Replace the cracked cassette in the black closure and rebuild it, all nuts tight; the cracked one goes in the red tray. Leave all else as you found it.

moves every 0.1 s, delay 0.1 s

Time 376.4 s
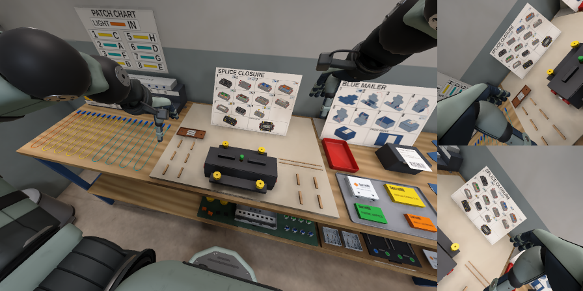C550 R561554331500600500519500598081t513490603i518589604m503590605r489590602e585514247 L461573327500600499480499402081t513510603i518411604m503411605r489410602e400529272 E512549

E474500
hold
hold
hold
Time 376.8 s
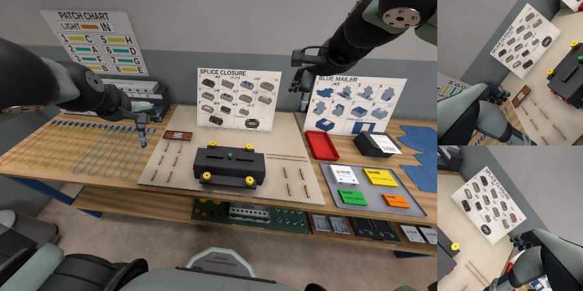C550 R550554337500600500509500600081t513490603i518589604m503590605r489590602e582514256 L451573323500600499490499400081t513510603i518411604m503411605r489410602e396529262 E506549

hold
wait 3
Ri499500500m500494500r500499500
Ri497500500m500472495r500483501
Ri496500500m501453477r501456489
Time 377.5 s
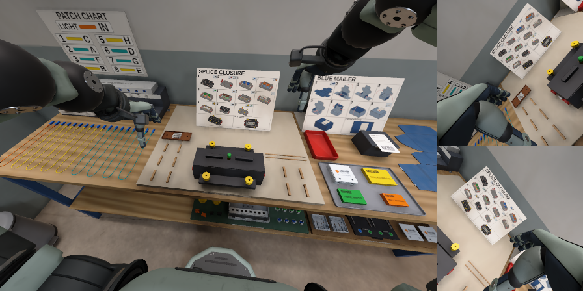C550 R550554337500600500509500600081t513490603i517589604m503585605r489589602e582514256 L451573322500600499491499400081t513510603i518411604m503411605r489410602e396529262 E506549

Ri496500500m502457464r502447464
Rm502477467r502465456
Rr501488466
Rm500498493r501499488
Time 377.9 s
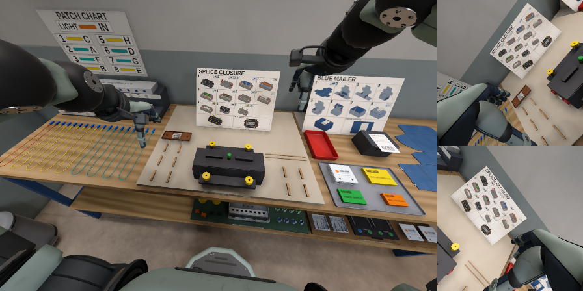C550 R550554337500600500509500600061t513490603i513589604m505537569r491533564e582514256 L451573322500600499491499400081t513510603i518411604m503411605r489410602e396529262 E506549

Rm500499495r500500495
hold
Li499500500m500506500r500501500
Li498500500m500528495r500517501
